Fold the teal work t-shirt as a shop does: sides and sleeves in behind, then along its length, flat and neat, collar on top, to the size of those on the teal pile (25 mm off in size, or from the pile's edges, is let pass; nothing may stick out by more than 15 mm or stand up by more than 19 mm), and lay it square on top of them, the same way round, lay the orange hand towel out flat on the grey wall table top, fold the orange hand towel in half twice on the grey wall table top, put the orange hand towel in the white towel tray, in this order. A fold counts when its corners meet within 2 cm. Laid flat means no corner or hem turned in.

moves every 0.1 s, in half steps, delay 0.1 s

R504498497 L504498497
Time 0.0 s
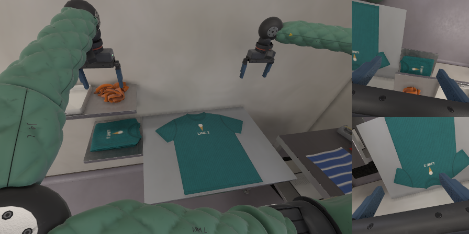C542 R599599434500600500401500489110e721557400 L437581377500600500401500489110e461548253

hold
L503496495
L501498494
L497500492
L496504489501502498500
L495506487
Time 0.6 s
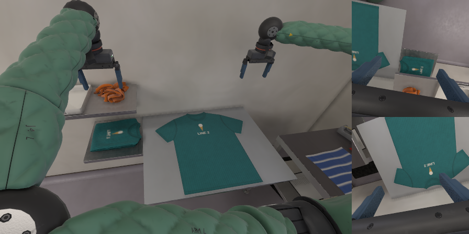C542 R599599434500600500401500489110e721557400 L436582376500600500401500489110e461550252

L493508486503502499500
L492508485503502499500
L491512482501504498500e489514504
L491514482502504496500e490514502
L491516482504504497500
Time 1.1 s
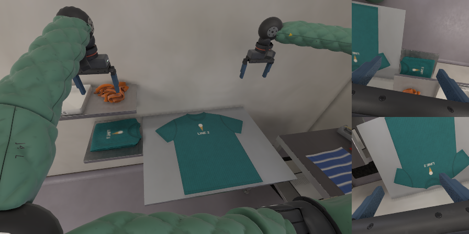C542 R598599434500600500401500489110e721557400 L433585373503600502400503492110e459554248

L487522481504504497500
L487524481504506497500
L487526481502506496500
L487528481502506496500
L489530481504506495500
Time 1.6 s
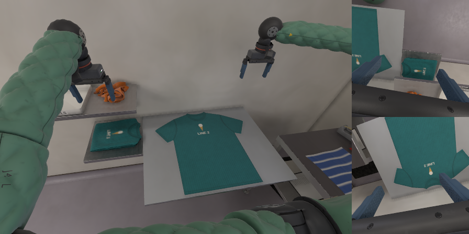C542 R598599434500600500401500489110e721557400 L429593368506600504400506497110e455562244

L491532482504508495500
L492536485504510495500
L493540486504510495500
L494540488504510495500
L497542492504512495500e478550505
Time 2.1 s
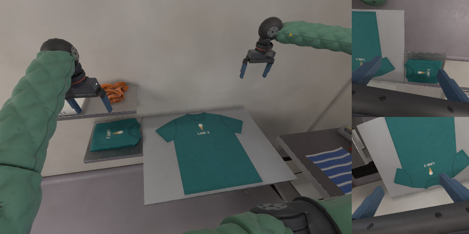C542 R599599434500600500401500489110e721558400 L425603365511599508401511505110e451572239

L500544496504512495500e475558506
L504548497504514495500e473562510
L506546501504516495500e474560512
L508546506506516496500e474562517
L513546510506516496500e475564519
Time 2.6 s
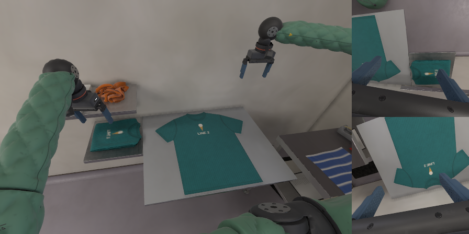C542 R598599434500600500401500489110e721558400 L425616365517598510403515518110e446586237

L518546513506518496500e475564524
L523546517506520496500e476564528
L525546523507520494500e476566533
L527544526508520497500e477568535
L532542531508520497500e478568538
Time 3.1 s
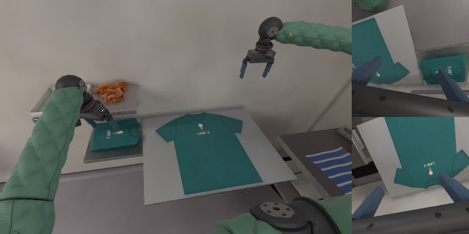C542 R599599434500600500401500489110e721558400 L430629370523596513408517535110e442600241

L539542534508522497500e478566547
L545540537506524496500e480560552
L547540540506524496500e481560553
L553540543506522496500e483556559
L560538546504524497500e484554561
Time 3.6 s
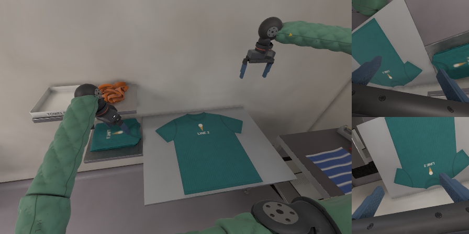C542 R599599434500600500401500489110e721558400 L440641381528595514418517555110e438614250

L565534546504524497500e486548567
L568530548504524497500e487542569
L573528548505526498500e491538571
R502496496 L573522546504526500500e493532572
L574518544504526500500e496530573
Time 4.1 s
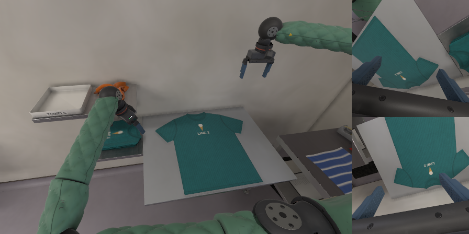C542 R599599434500600500401500489110e721557400 L457650393533594510433516572110e436623264

Re483506508 L576514545504526500500e497522576
L577510543505526503500e499516577
L584504546505530503500e499512586
Re486504507 L595502552506532505500e502504594
L582502541505526504500e504500581
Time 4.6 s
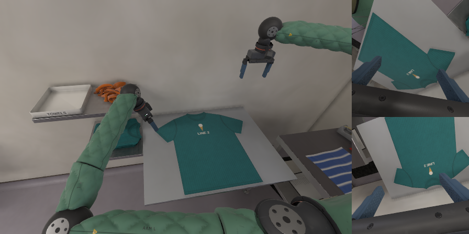C542 R598599433500600500401500489110e721557400 L476654405534594505452512587110e436625281

Re484504506 L575496533505526504500e506494571
L572494530504526506500e509490570
Re484504506 L569490526506524507500e510486569
Re484512510 L567492523504522506500e511482565
L565490522504522506500e512478563
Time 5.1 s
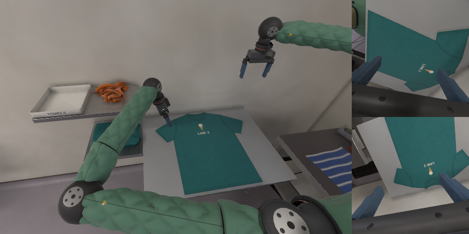C542 R598599434500600500401500489110e721557399 L495654414529596502472507596110e437622296

L561488520505522509500e514478564
L559488517505522509500e516472560
L556488513503520508500e516470556
L550484511503518508500e515470552
L547484509502518510500e517470552
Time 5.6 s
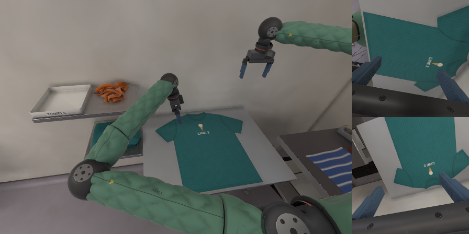C542 R598599434500600500401500489110e720557400 L510651419522597500491502600110e440614308

L543486507502518510500e517468548
L539488507502516510500e518470546
L537486506502516510500e516470541
L534488503503514508500e518466537
L532488502503514508500e517470535
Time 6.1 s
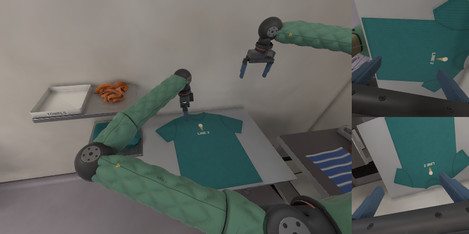C542 R598599434500600500401500489110e720557400 L520649421513599499506500600110e444606317

L529488500503512508500e515472529
L526488501503512508500e517470530
L522486501501510507500e517474530
L520488500501508507500e514480527
L518490500501508507500e515478525
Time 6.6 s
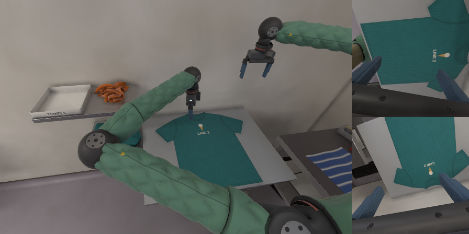C542 R598599434500600500401500489110e720557400 L526647422507600499516500599110e447598321

L514490498501508507500e514478522
L512492497500506504500e514482522
L512492497500504504500e511484519
L510492498500504504500e511488519
L507492499501504503500e509494518
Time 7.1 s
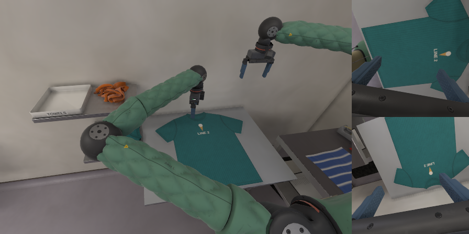C542 R598599434500600500401500489110e720557400 L529645422501600500522500598110e449593323

L505494498e507496514
hold
L504496497501500503500
hold
hold
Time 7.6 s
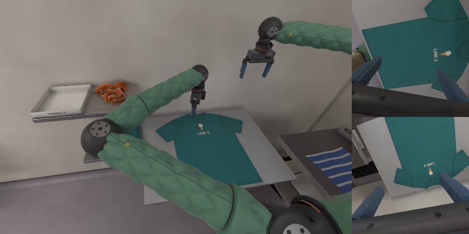C542 R598599434500600500401500489110e720557400 L529645422500600500523500597110e450592324

hold
hold
L504496497
L504494495
hold
hold
L504496497
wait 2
B500504500
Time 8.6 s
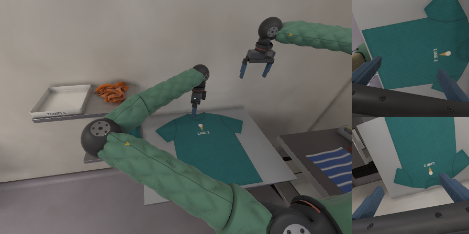C542 R598599434500600500401500489110e720557400 L530644422500600500523500597110e450592324

B499511500
B498520500
B497528500
B496536499
B496542499
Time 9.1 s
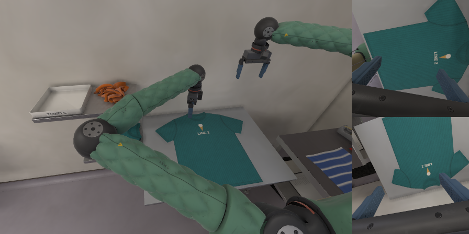C542 R590599432500600500401500489110e708557397 L521644420499600500523500597110e438592321

B495547500
B495548500
B495548500
B496546500
B496544500
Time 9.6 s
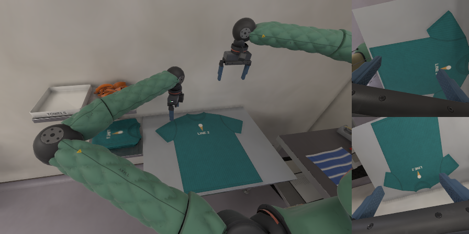C542 R565599427500600500401500489110e685557392 L496645415500600500523500597110e414592317

B496538500
L505496498 B497531500
B498522500
B499512500
hold
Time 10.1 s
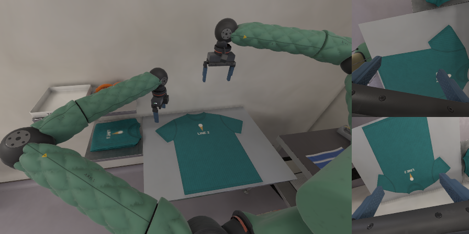C542 R549599423500600500401500489110e672557389 L480645412500600500524500597110e401592315

hold
hold
hold
hold
hold
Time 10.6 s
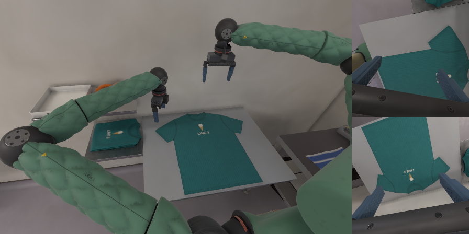C542 R550599424500600500401500489110e671557389 L481644412499600500524500597110e400592314

hold
hold
hold
R504504491500504500500 L505500503500502500500
R501512483500510500497 L502506505500504500497
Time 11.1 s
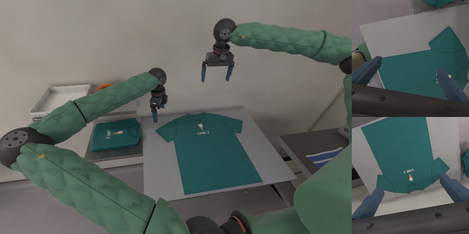C542 R550599423500600500401500490110e671557389 L481644412500600500524500597110e400592314

R497522474500518500500 L501512512500508500500
R497528470500522500500 L503516517500510500493
R497538463500528500497 L507522523500514500500
R500544458500534500494e496502503 L508528526500516500497
R501546456500536500500e496498500 L507528528502516501500
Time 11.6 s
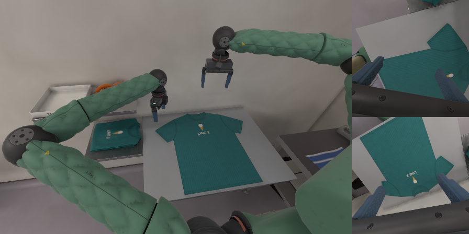C542 R548607416501600500400501510101e672556388 L481650417500600500533500594100e402594319

R499546455499536502497 L507528528502516501496
R497546454499536502500 L507528528500516500500
R496546456500536500497 L504528529500516500497
R495548458500538500500 L504530529500516500500e515508534
R495548458500536500497 L505528527502516501496
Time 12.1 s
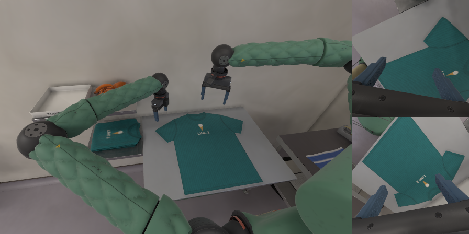C542 R547620405500600500409500542095e672554387 L482658425500600500546500589093e405596326

R497548459500536500500e481496502 L505528527502516501500
R495548458502536501497 L505528527500516500497
R495548460501536503500 L503528526500516500500
R496546461499536502497 L503528526502516501497
R497546463500536500500 L503528526502516501500
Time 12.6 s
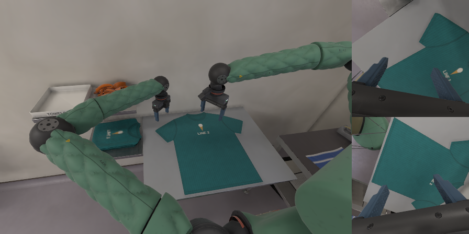C542 R545634395500600500428500570086e668552387 L483667433500600500559500581083e408598332

R496548463500536500497e469496505 L503528526500516500496
R493548463500536500500e467496504 L502528523500516500500
R493546463499536502497e466500506 L502528523500516500497e518512533
R495548464499536502500 L502528523500516500500e517514530
R496546467500536500497 L502528523502516501496e517516530
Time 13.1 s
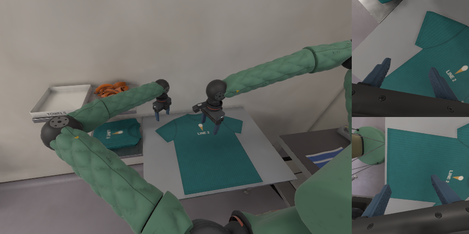C542 R543648386500600500455500589080e661549386 L483675440500600499570500571076e411601338

R495548469500536500500 L502530523502516501500e517520530
R492548470500536500497 L500530524500516500497e520520534
R492548470500536500500 L498530523500514500500
R492550470502536501500 L500530524500514500500
R492550470502536501500 L500530524502514501500
